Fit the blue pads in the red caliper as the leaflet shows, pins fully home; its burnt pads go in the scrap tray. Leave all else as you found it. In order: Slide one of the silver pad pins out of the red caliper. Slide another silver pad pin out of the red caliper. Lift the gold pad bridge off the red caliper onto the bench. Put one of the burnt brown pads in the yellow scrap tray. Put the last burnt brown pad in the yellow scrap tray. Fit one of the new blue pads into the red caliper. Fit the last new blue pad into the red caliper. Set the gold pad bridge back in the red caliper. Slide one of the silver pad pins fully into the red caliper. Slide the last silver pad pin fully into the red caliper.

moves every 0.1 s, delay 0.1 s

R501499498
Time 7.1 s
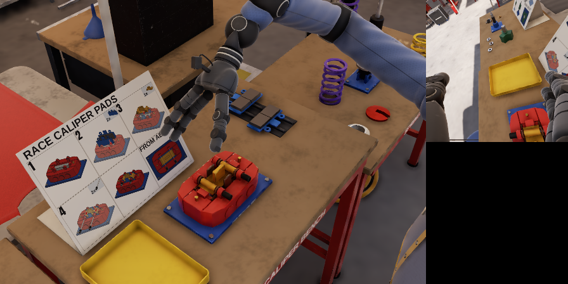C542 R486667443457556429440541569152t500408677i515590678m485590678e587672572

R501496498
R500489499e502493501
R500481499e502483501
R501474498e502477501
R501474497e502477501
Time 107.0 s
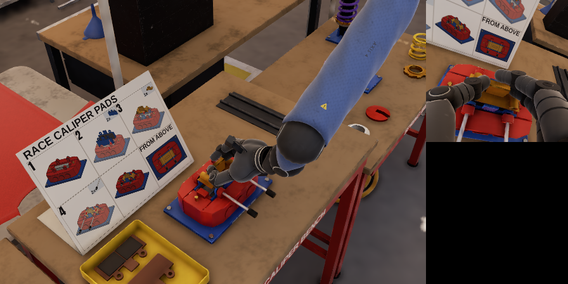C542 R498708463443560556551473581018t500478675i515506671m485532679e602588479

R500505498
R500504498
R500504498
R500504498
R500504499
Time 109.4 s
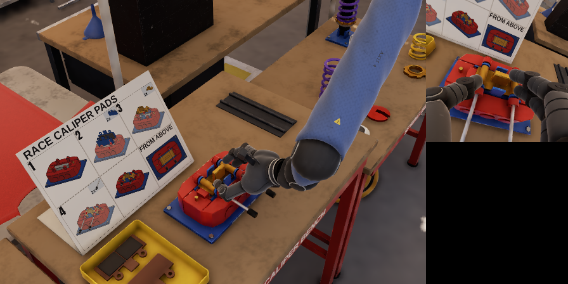C542 R505711454439557555548471583048t500464677i515530677m485540678e598587473

R532512453507494501500t500499500e462498445
R525510463505495501500e469492442
R516506475504497500500e479487445
R508502487e489491466
Re496498489
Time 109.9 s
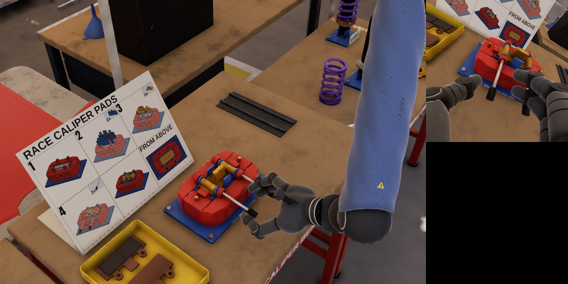C542 R520716433432550554540464584050t500463677i515535678m485536678e582581441

R501500500
hold
hold
hold
R500501498t500505500i500493500m500492500e499499495
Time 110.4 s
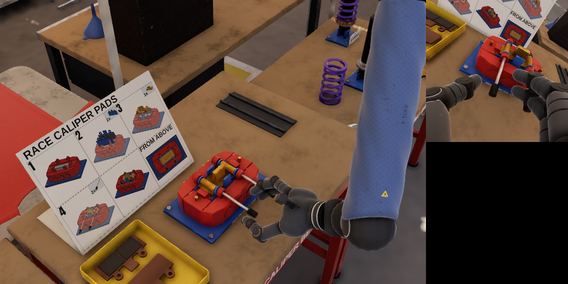C542 R521716433433550554540464584050t500463677i515535678m485536678e582580441

R500504499i500491500m500489500e498497489
R499507499t500505500i500496500m500495500e495499486
R499509499t500505500i500496500m500495500e494501487
R499512499t500505500e492507491
R499513500t500506498i500495499m500495499
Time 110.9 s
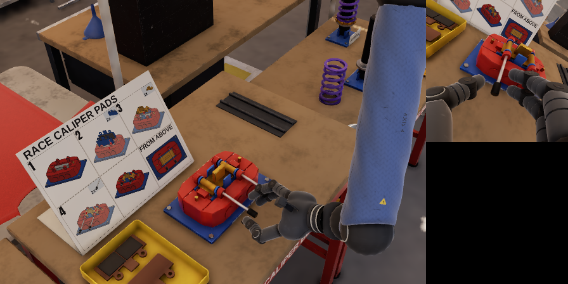C542 R520720432432550554540463584035t500470677i515528678m485527678e579580433

R499510500t500502500i500499500m500499500
R499506500t500505499i500497499m500496499
R500502499t500498501i500502501m500501501
Rt500498501i500501501
Ri500501501
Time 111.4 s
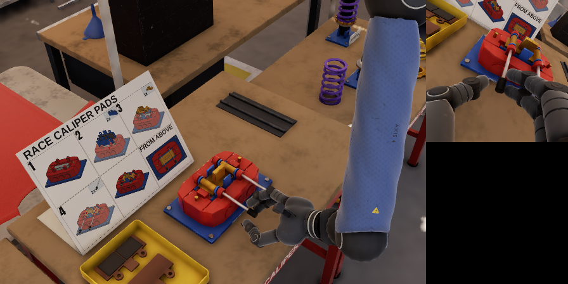C542 R519724433433550554540463584026t500475676i515525677m485523677e577583433

Rm500501500
hold
hold
hold
R501499500
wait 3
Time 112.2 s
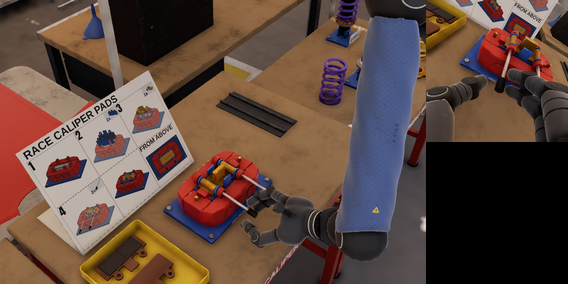C542 R520724433433550554540463584030t500473677i515526678m485525678e577583433

R500500498t500505500i500495500m500495500
R499500498
Rt500505500i500495500m500495500
Rt500505500i500495500m500495500
Rt500505500i500495500m500499500
Rt500505500i500495500m500501500
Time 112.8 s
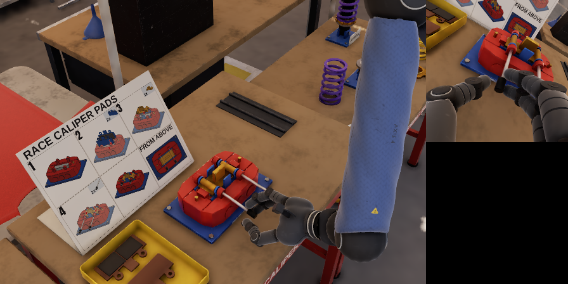C542 R519725433433550554540463584019t500479677i515520678m485520678e577583433

Rt500505500i500495500
Rt500505500i500495500
Rt500505500i500495500
Rt500505500i500494500
Rt500505500i500494500
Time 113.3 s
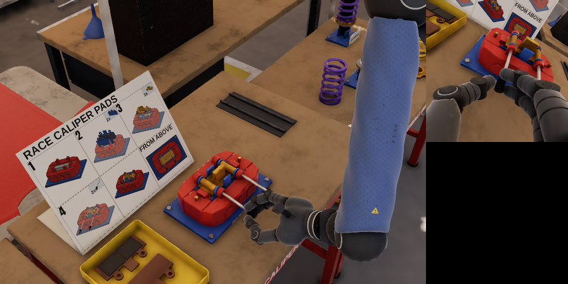C542 R519725433433550554540463584007t500487677i515513678m485521678e577583433

Rt500504498i500497498m500496498
Rt500510495i500493496m500490497
R501499499t500516491i500490494m500484494
R501496499t500514493i500491496m500485495
R501494499t500509496i500496499m500488497
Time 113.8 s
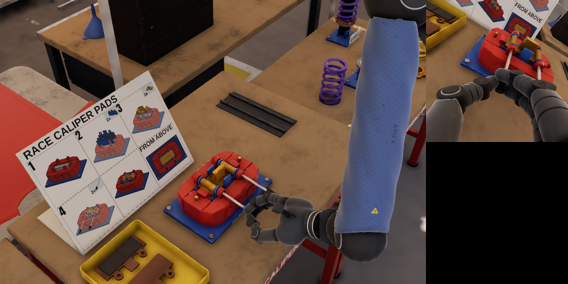C542 R519724433433550554540463584000t500492675i515504675m485521678e577583433

R498493501m500488496
R495493503t500508496
R491495506t500509496
R488497509t500511495i500496498m500487496
R484499513t500513494i500494497m500485495
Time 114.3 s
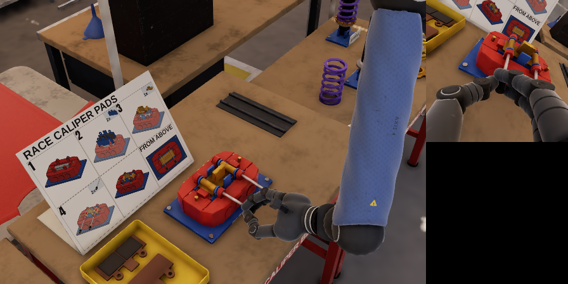C542 R517722435433550554540463584000t500492675i515504676m485521678e580582438

R481499515t500516492i500492496m500482494
R480499516t500518490i500490495m500480492e508504523
R481498515t500520489i500488494m500478491
R485498513t500522487i500487493m500476490
R489499509
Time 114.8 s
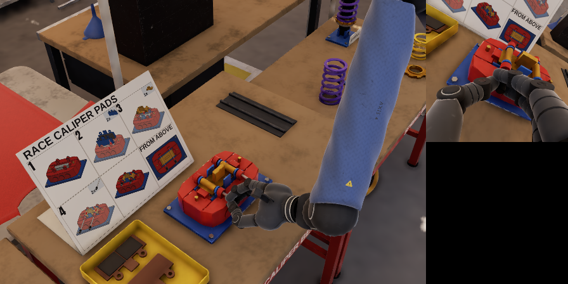C542 R507722443433550554540463584000t500492675i515502675m485520678e583583446

R492499506t500522488
R495499504
R498499501
hold
hold
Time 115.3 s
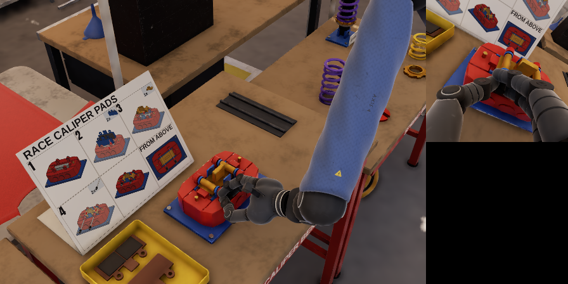C542 R504722446433551554540463584000t500492675i515502674m485520678e584584450

Rt500511495i500494497m500488496
R500498500t500501500i500499500m500499500
Rt500499500i500502500m500501500
Rt500498500i500503500m500503500
Rt500497499i500504500m500504500
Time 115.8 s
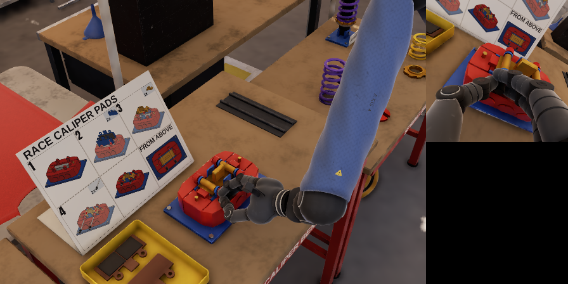C542 R504722446433551554540463584000t500490676i515503675m485521678e584584451

Rt500489500i500513502m500508500
R501498498t500482500i500521503m500510500
R502498498t500486501i500525504m500505500
R504494497i500524504m500499500
R508489495t500495502i500508502m500495500
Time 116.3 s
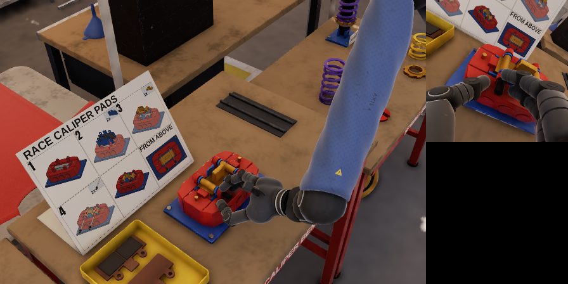C542 R504721446433550554540463584030t500475675i515524677m485531678e585583451

R518481495i500499500
R530477497t500500501i500495500
R544483501t500501500e517479500
R552495505i500498500e511487498
R548510505e497501496
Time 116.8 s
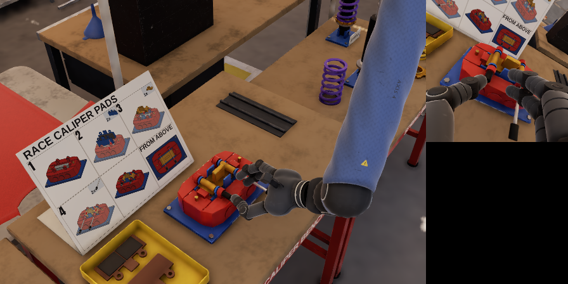C542 R516713445432550554540464584032t500472677i515527678m485526678e591575450

R537520505e485513493
R521523503t500501500e480518492
R509521502
R502514500
R500508499
